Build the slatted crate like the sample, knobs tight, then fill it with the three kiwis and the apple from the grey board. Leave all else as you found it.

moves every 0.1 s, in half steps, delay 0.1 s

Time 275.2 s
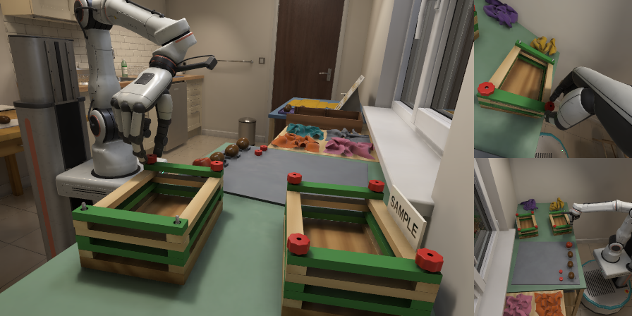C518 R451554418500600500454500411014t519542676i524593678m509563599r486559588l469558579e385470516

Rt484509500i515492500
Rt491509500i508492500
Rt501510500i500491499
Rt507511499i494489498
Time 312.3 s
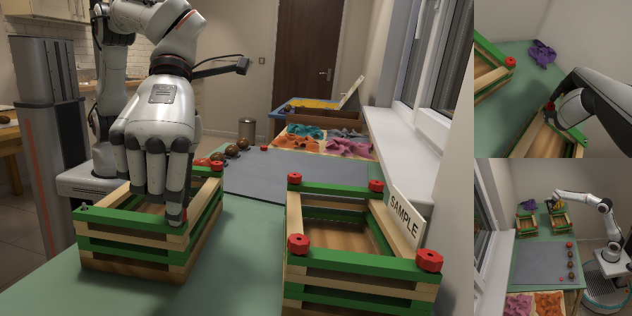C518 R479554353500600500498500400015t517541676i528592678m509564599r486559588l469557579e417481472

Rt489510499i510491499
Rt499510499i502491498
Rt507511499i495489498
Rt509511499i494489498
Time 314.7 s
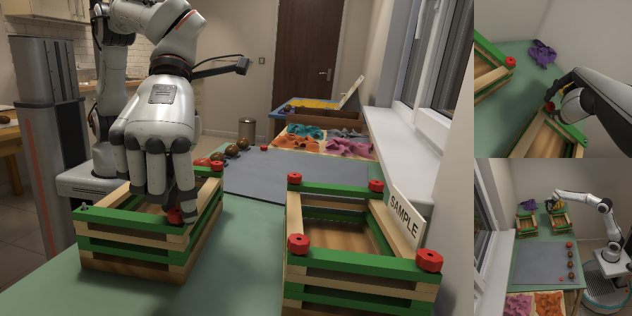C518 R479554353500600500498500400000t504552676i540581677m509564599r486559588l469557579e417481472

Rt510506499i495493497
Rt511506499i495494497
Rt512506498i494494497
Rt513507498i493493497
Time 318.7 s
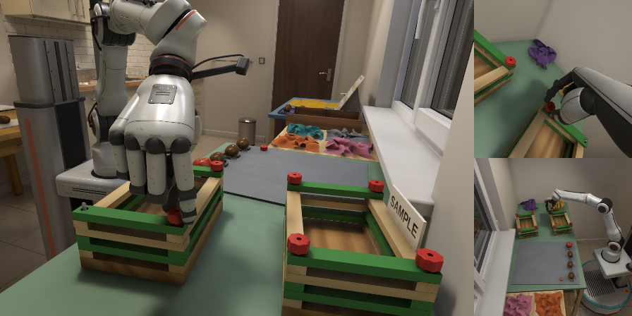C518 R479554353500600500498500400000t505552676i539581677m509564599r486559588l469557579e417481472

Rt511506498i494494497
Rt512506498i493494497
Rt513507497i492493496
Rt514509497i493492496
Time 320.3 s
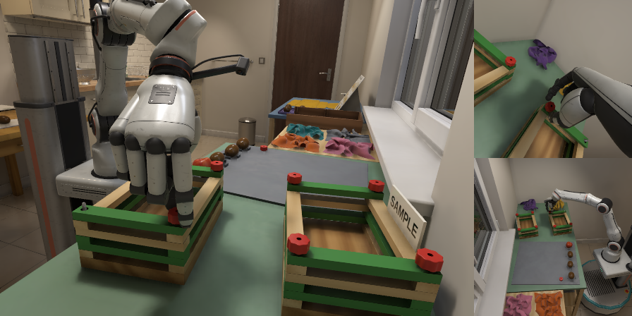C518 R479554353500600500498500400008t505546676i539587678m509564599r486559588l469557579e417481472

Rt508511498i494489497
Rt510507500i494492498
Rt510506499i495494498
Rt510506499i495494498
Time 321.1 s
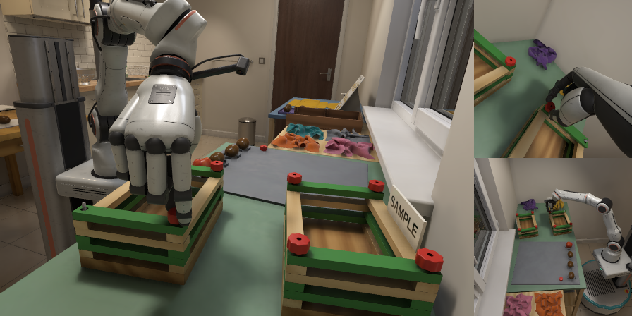C518 R479554353501600500498500400004t510548676i533585678m509564599r486559588l469557579e417481472

Rt513510497i493491497
Rt511511497
Rt506500499i497500499
Rt503498499i498502499
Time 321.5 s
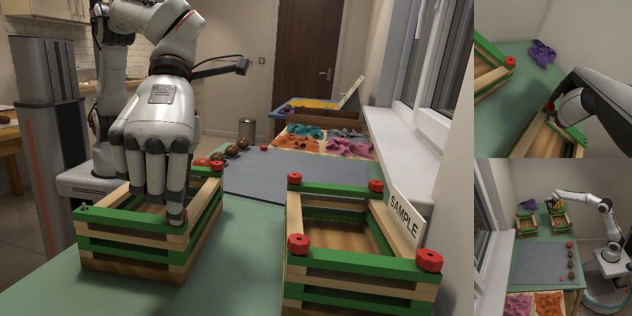C518 R479554353500600500498500400010t521545676i523589678m509564599r486559588l469557579e417481472

Rt502496499i499504499
Rt497496500i501502500
Rt490499500i509500500
Rt483504500i516495500
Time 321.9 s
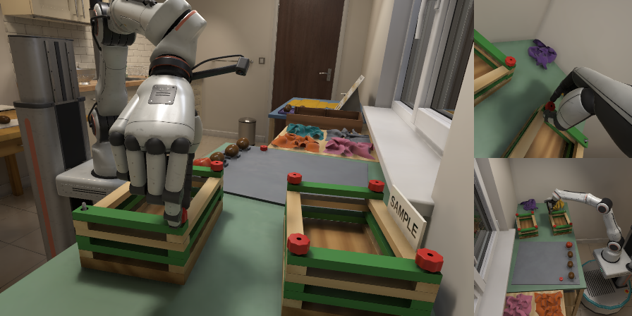C518 R479554353500600500498500400015t524541675i522593677m509564599r486559588l469557579e417481472

Rt482509500i517492500
Rt489509500i510491500
Rt499510500i501491499
Rt507511499i495489498
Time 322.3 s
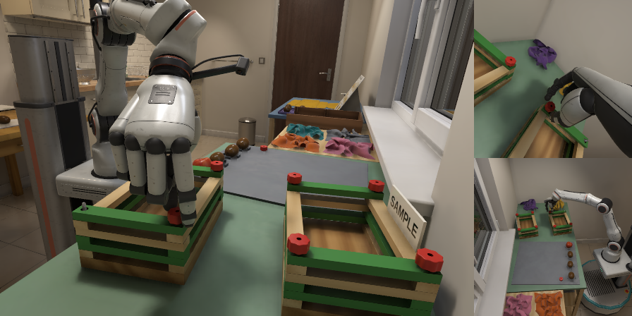C518 R479554353500600500498500400005t503548676i541585678m509564599r486559588l469557579e417481472

Rt509511498i494489497
Rt510507499i495493498
Rt510506499i495493497
Rt511506499i494494497
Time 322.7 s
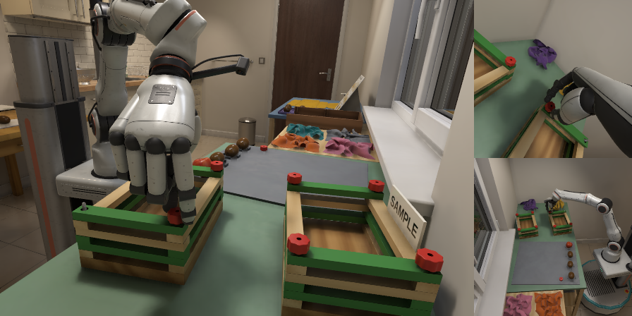C518 R479554353500600500498500400000t505552676i538581678m509564599r486559588l469557579e417481472

Rt512507498i493494497
Rt513507497i492493496
Rt514509496i492492496
Rt513510496i493491496
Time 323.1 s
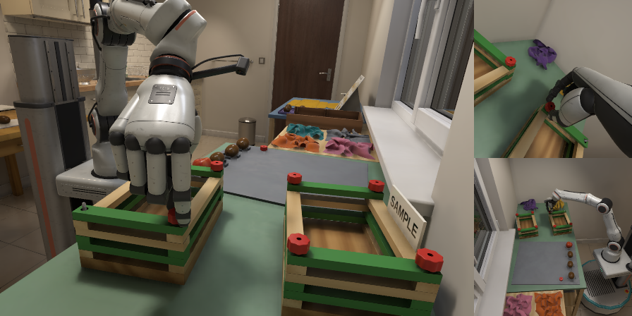C518 R479554353500600500498500400007t511547676i532586678m509564599r486559588l469557579e417481472

Rt511512497i495489497
Rt509512497i498489497
Rt503499500i498501500
Rt502496500i499504500
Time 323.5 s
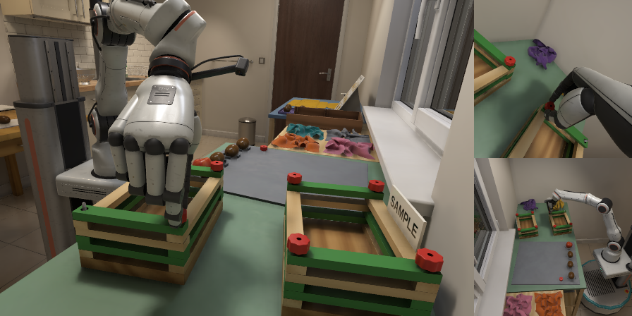C518 R479555353500600500498500400009t523545676i522588678m509564599r486559588l469557579e417481472

Rt499496500
Rt493497500i505502500
Rt485502500i513498500
Rt481507500i517494500
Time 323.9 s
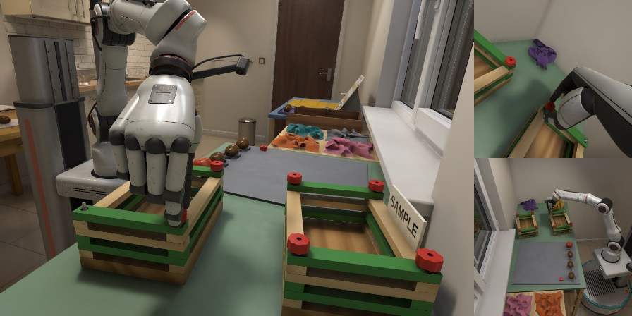C518 R479554353500600500498500400015t522541676i523592678m509564599r486559588l469557579e417481472

Rt486510499i514491499
Rt495510499i505491499
Rt504510499i497490498
Rt509511499i494489498
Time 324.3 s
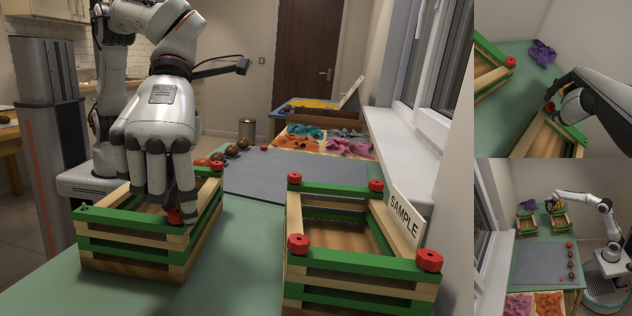C518 R479554353500600500498500400002t503550676i541583677m509564599r486559588l469557579e417481472

Rt510507499i495493498
Rt510506499
Rt511506499i495494497
Rt512506498i494495497
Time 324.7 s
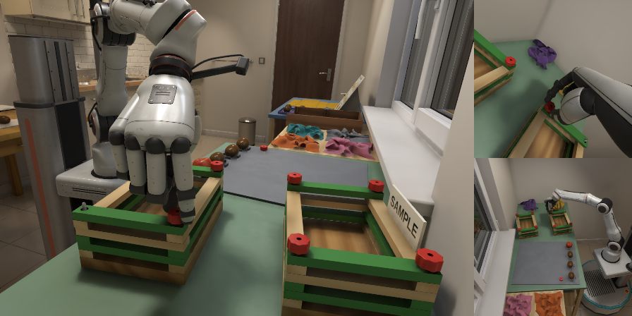C518 R479554353500600500498500400000t506552676i537581677m509564599r486559588l469557579e417481472

Rt513506498i492494497
Rt514507497i492493497
Rt513509497i492492497
Rt513511497i494490497
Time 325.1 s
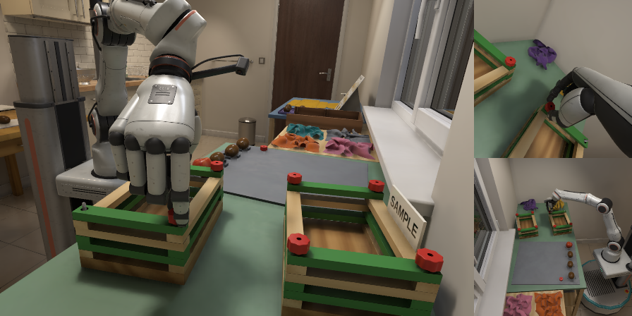C518 R479554353500600500498500400007t513547676i530586678m509564599r486559588l469557579e417481472

hold
Rt506500499i498500499
Rt503497499i499503499
Rt502496499i499504499
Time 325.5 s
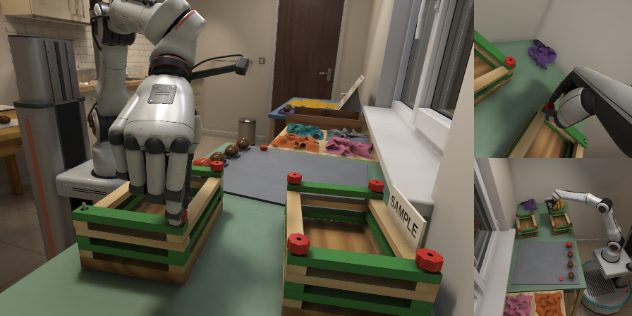C518 R479554353500600500498500400010t523545676i522589678m509564599r486559588l469557579e417481472

Rt496497500i502502500
Rt488500500i510499500
Rt482505500i516494500
Rt483509500i516491500
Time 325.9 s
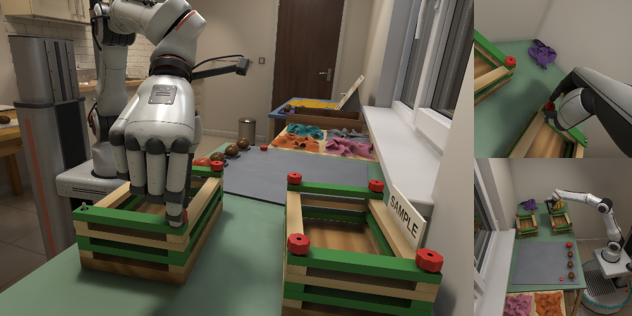C518 R479554353500600500498500400016t519541676i526593678m509564599r486559588l469557579e417481472

R498498501t491509500i508491500
Rt501510500i500491499
Rt508511499i495489497
Rt509511499i494490497
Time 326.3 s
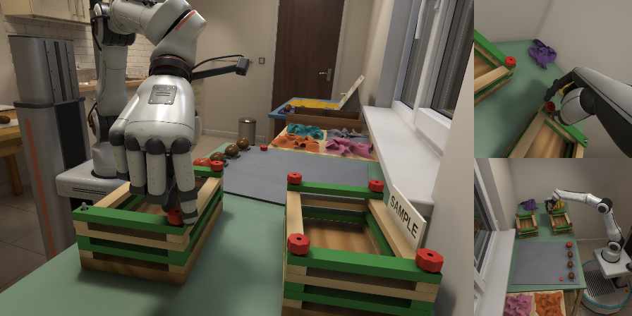C518 R479554353500600500498500400000t504551676i540582677m509564599r486559588l469557579e417482472

Rt510507499i495493498
Ri495493498
Rt512506498i494494497
Rt513507497i493494496
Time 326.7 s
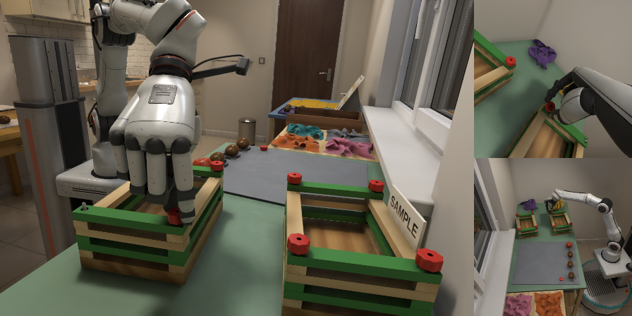C518 R479554353500600500498500400001t506551676i537582678m509564599r486559588l469557579e417481472

Rt514508497i492493496
Rt514509497i492492497
Rt512511497i493490497
Rt510512496i495489497
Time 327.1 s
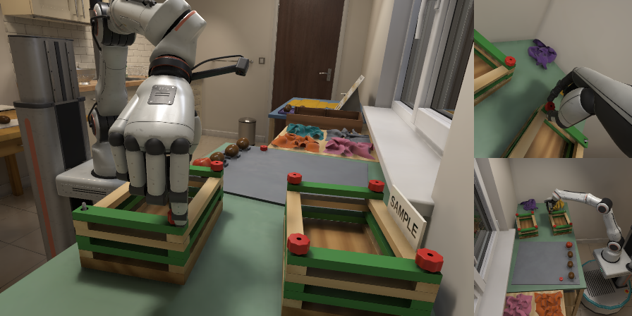C518 R479555353500600500498500400009t516545676i528587678m509564599r486559588l469557579e417481472

Rt507512496
Rt503498499i499502499
Rt501495500i499505500
Rt499496500i501504500
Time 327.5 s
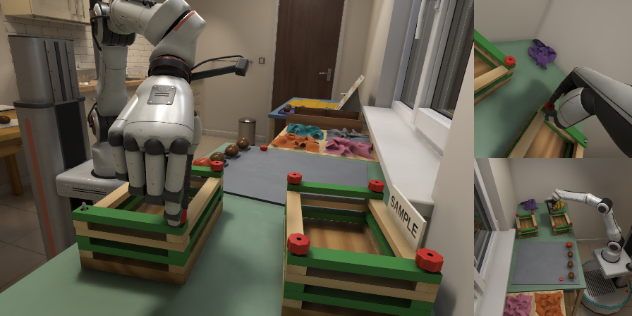C518 R479555353500600500498500400010t523545676i522589678m509564599r486559588l469557579e417481472

Rt492498500i507502500
Rt484503500i514497500
Rt482508500i517493500
Rt487510500i512491500
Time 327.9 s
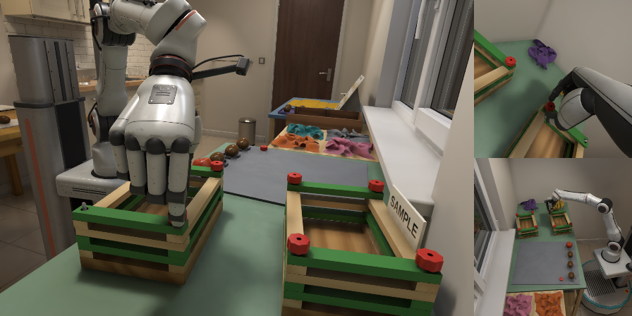C518 R479554353500600500498500400015t515541676i530592678m509564599r486559588l469557579e417481472

Rt497510499i503491499
Rt505511499i496489498
Rt509511499i494489497
Rt510507500i496493498
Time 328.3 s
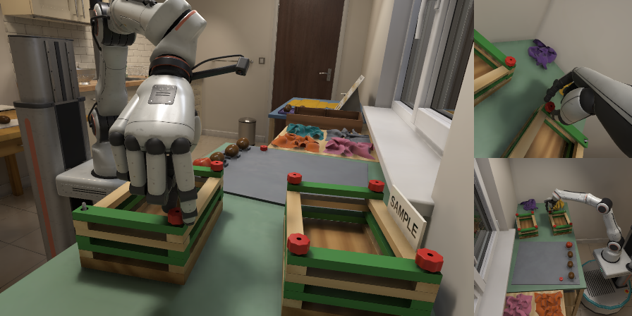C518 R479554353500600500498500400000t504552676i539580677m509564599r486559588l469557579e417482472

Rt510506499i495494498
Rt511506498i494494497
Rt512506498i493495497
Rt513507497i493494496
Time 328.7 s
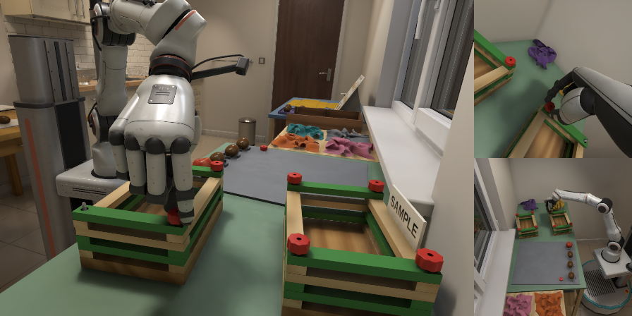C518 R479554353500600500498500400001t507550676i536582678m509564599r486559588l469557579e417481472

Rt514508497i493493496
Rt514509497i493491497
Rt512511497i494490497
Rt510512496
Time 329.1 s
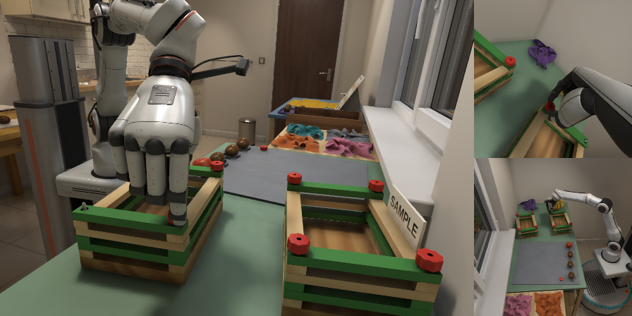C518 R479555353500600500498500400009t516546676i527588678m509564599r486559588l469557579e417482472

Rt505500499i498500499
Rt503496499i499503499
Rt501496500i499504500
Rt495497500i504502500
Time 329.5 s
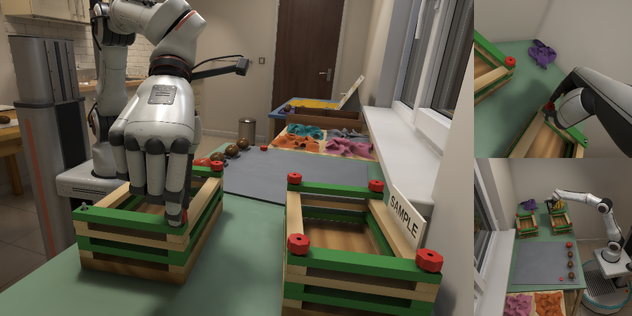C518 R479554353500600500498500400012t524544676i522591677m509564599r486559588l469557579e417481472

Rt486501500i511498500
Rt481506500i517494500
Rt484509500i515492500
Rt493510500i507491500
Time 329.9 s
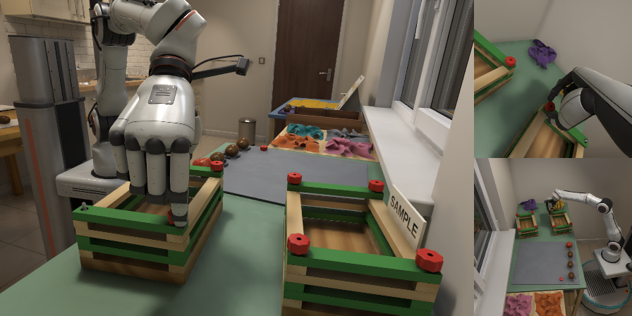C518 R479554353500600500498500400013t511543676i533590678m509564599r486559588l469557579e417481472

Rt502511499i498490498
Rt508511499i494488497
Rt510508499i494492497
Rt510507499i495493498
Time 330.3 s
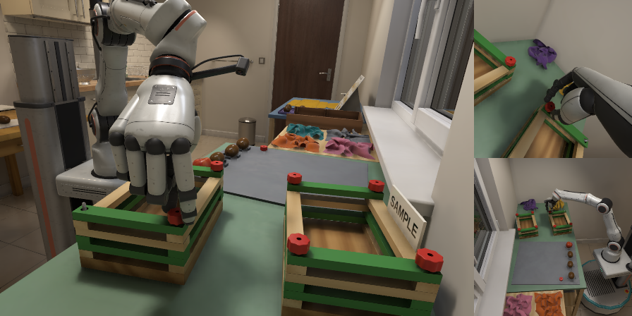C518 R479554353500600500497500400000t504552676i539581677m509564599r486559588l469557579e417481472

Rt511506499i495494498
Rt512507498i494494497
Rt513507497i493493496
Rt514508497i492493496
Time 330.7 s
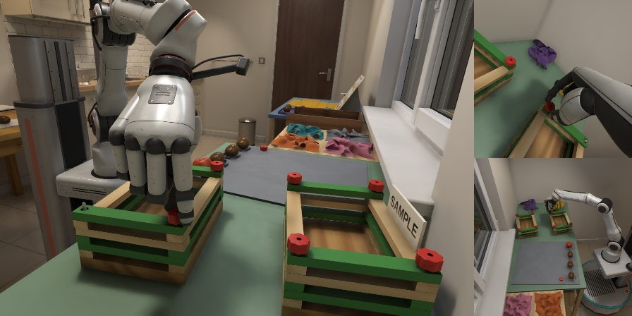C518 R479554353500600500498500400003t508549676i535584678m509564599r486559588l469557579e417481472

Rt513510497i492491497
Rt512511497i493490497
Rt510512496
Rt505500499i498500499
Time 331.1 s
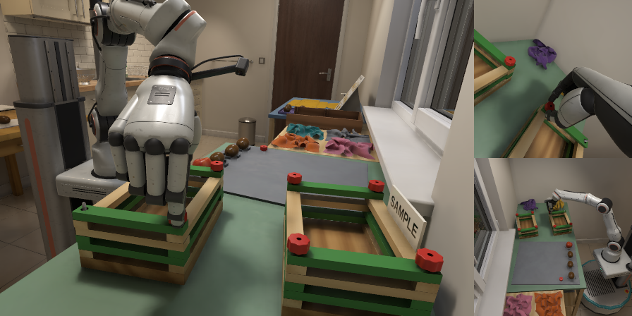C518 R479555353500600500498500400009t521545676i523588678m509564599r486559588l469557579e417481472

Rt502497499i499503499
Rt501496500i499504500
Rt498497500i502503500
Rt490499500i509501500
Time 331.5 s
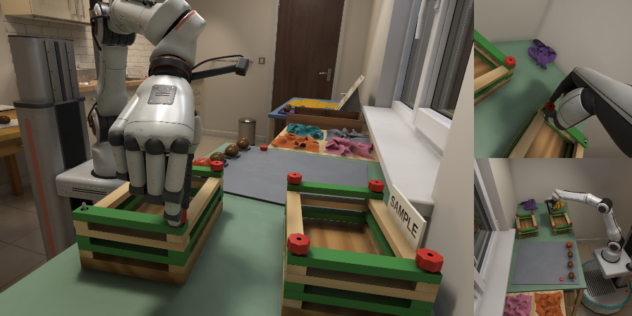C518 R479554353500600500498500400013t524543676i522591677m509564599r486559588l469557579e417481472

Rt483504500i515496500
Rt482509500i516492500
Rt489510500i510491500
Rt499510499i502491499
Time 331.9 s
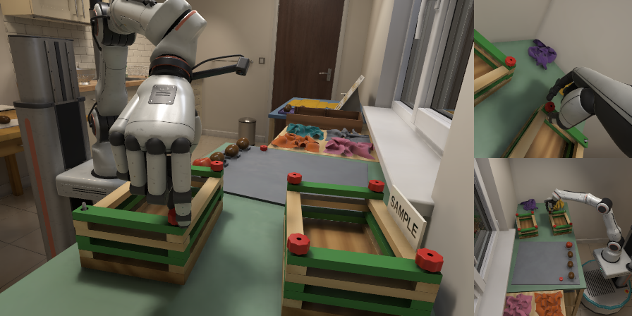C518 R479554353500600500498500400010t507545676i537588678m509564599r486559588l469557579e417481472

Rt506511499i495489498
Rt509511498i494489497
Rt510507499i495493498
Rt510506499i495494497
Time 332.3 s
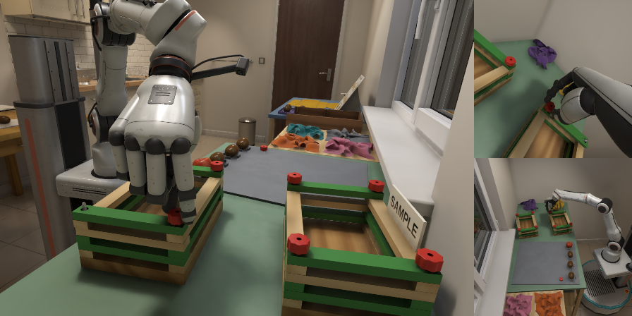C518 R479554353500600500498500400000t505553676i538580677m509564599r486559588l469557579e417481472

Rt511505499i494495497
Rt512506498i493495497
Rt514507498i493494497
Rt514508497i493492497
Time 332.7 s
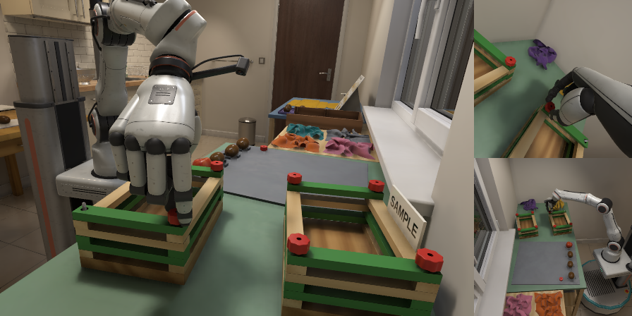C518 R479554353500600500498500400004t509549676i534584678m509564599r486559588l469557579e417481472

Rt513509497i493491497
Rt512511496
Rt510512496
Rt505499499i498501499
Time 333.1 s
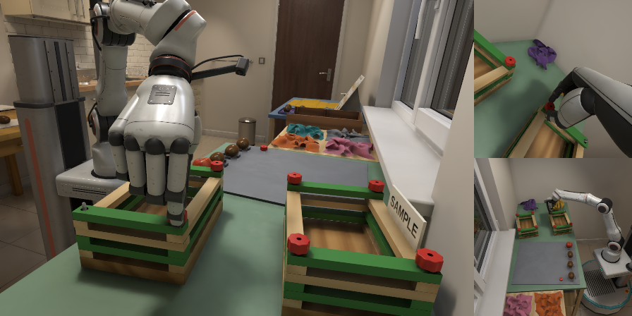C518 R479554353500600500498500400010t520545676i524588678m509564599r486559588l469557579e417481472

Rt502496500i498504500
Rt500496500
Rt493498500i505502500
Rt485502500i513498500
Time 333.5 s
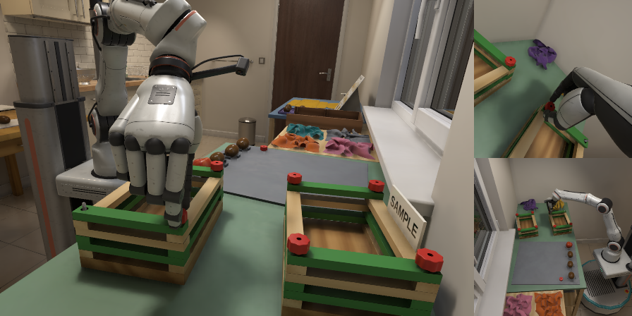C518 R479554353500600500498500400015t524542676i522592678m509564599r486559588l469557579e417481472

Rt481507500i517493500
Rt486509500i514491499
Rt495510500i505491499
Rt504511499i497490498
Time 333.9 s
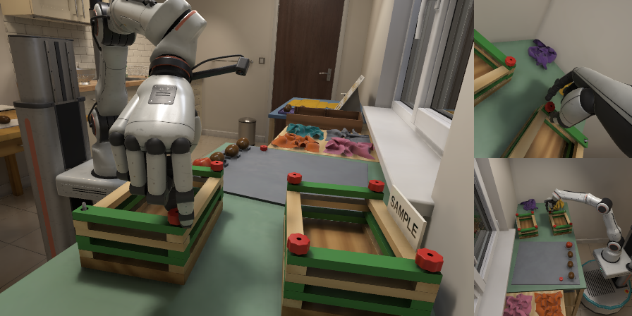C518 R479554353500600500498500400007t504547676i539586678m509564599r486559588l469557579e417481472

Rt509511498i494489497
Rt510507499i495492498
Rt510507499i495493498
Rt511506499i495494497
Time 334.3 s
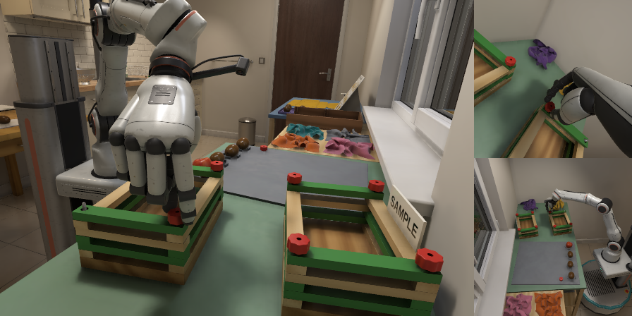C518 R479554353500600500498500400000t505552676i538581677m509564599r486559588l469557579e417481472

Rt512507498i494494497
Rt513507497i492493496
Rt514508497i492493497
Rt513510496i492491496
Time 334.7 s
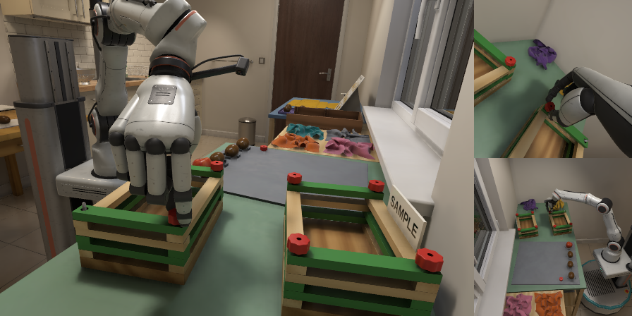C518 R479554353500600500498500400006t511547676i533585678m509564599r486559588l469557579e417481472

Rt512512496i494490496
Ri496489497
Rt504500500i498500500
Rt502497500i499503500
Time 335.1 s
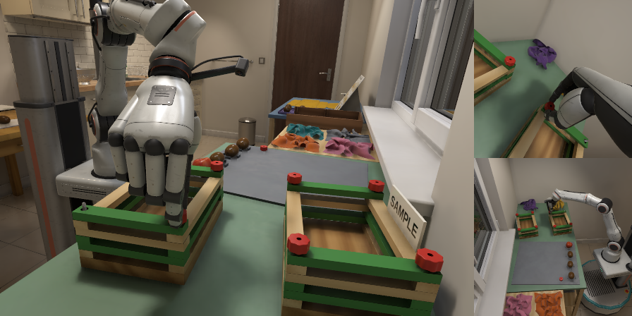C518 R479555353500600500498500400009t522545676i522588677m509564599r486559588l469557579e417481472

Rt501496500i499504500
R500498503t497497500i503503500
Rt488500500i510500500
Rt482505500i516495500
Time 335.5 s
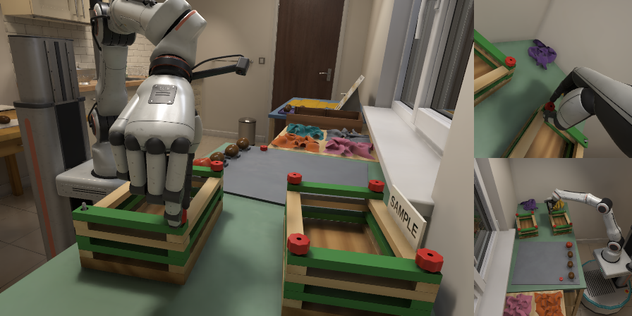C518 R479554353500600500498500400015t523541676i522592678m509564599r486559588l469557579e417481472

Rt483509500i516492500
Rt491510499i508491499
Rt501510499i500490498
Rt508511498i495489497
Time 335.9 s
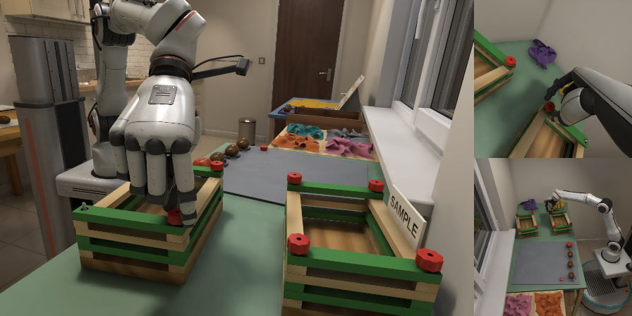C518 R479555353500600500498500400004t503549676i541585678m509564599r486559588l469557579e417481472

Rt509510499i494490498
Rt509506499i495494498
Rt510506499i495494498
Rt512506499i495495497
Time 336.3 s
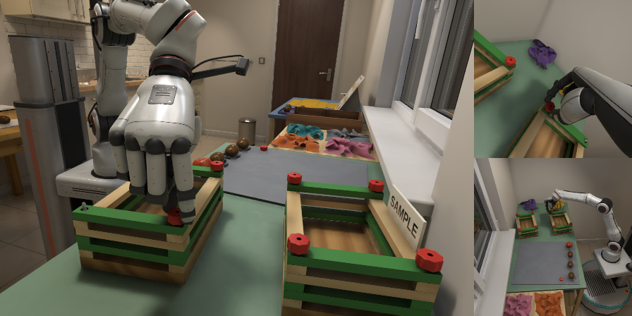C518 R479554353501600500498500400000t505552676i537581678m509564599r486559588l469557579e417481472

Rt513506498i494494497
Rt513507497i492494496
Rt514508497i492493497
Rt513510497i493491497
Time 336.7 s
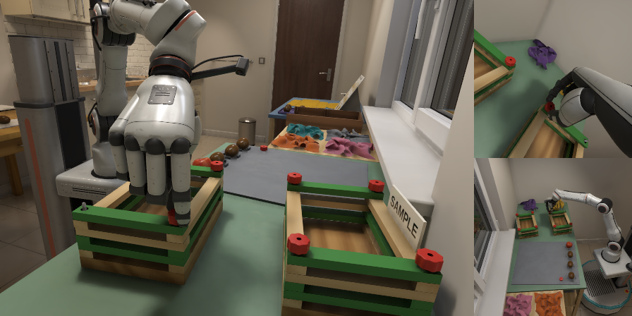C518 R479554353500600500498500400006t512547676i531586678m509564599r486559588l469557579e417481472

Rt511511497i495490497
Rt509512496
Rt504498499i498501499
Rt502496500i499504500
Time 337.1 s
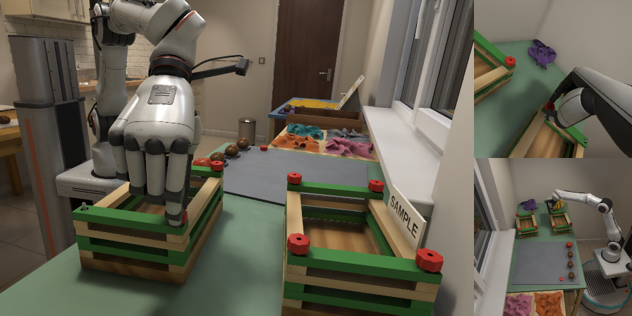C518 R479554353500600500498500400010t522545676i522589678m509564599r486559588l469557579e417481472

Rt499496500i501503500
Rt491498500i507501500
Rt484503500i514497500
Rt482508500i517493500
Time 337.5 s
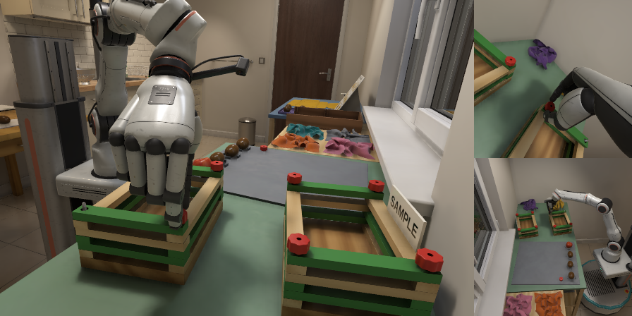C518 R479555353500600500498500400015t521541676i524592678m509564599r486559588l469557579e417481472

Rt488509500i512491500
Rt497510499i503491499
Rt505511499i496489498
Rt509511499i494489497
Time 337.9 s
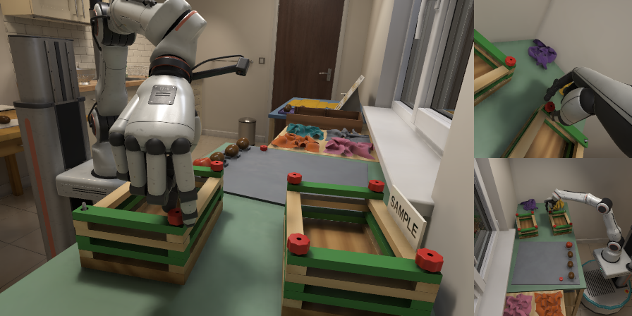C518 R479555353500600500498500400002t503550676i541583678m509564599r486559588l469557579e417481472

Rt510507500i495492498
Rt510507499i495493497
Rt511506498i494494497
Rt512507497i493494496
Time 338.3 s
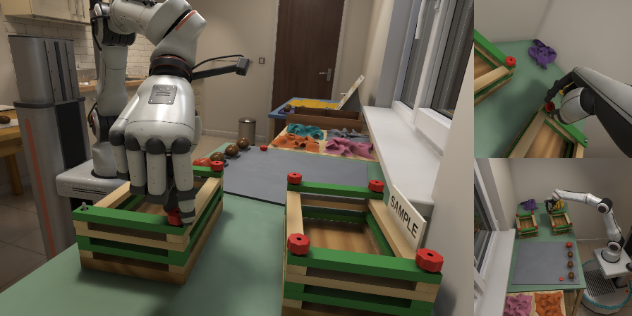C518 R479554353500600500498500400001t506551676i537582678m509564599r486559588l469557579e417481472

Rt513507497i492493496
Rt513509497i492492496
Rt513510497i493491497
Rt511511497i495489497
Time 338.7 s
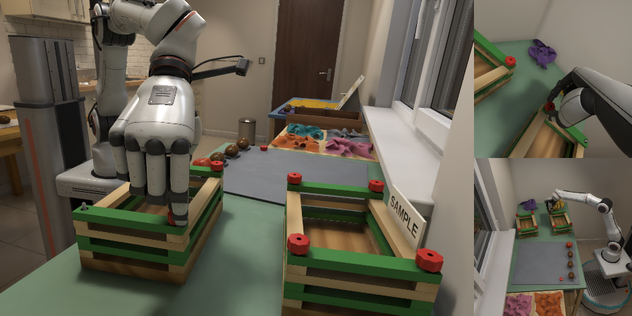C518 R479555353500600500498500400008t514546676i529587678m509564599r486559588l469557579e417482472

Rt509512496
Rt504499499i498501500
Rt503496500i499504500
Rt501496500
